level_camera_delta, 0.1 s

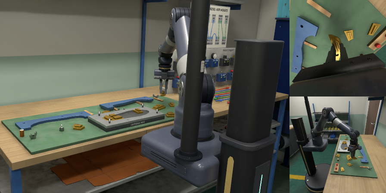R 119 361 1589, 0 100 1, 100 0 -5, 15. Base. Camera 457, 1 24 97, 100 -4 0

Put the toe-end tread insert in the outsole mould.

R474500442499476500492 B500500500
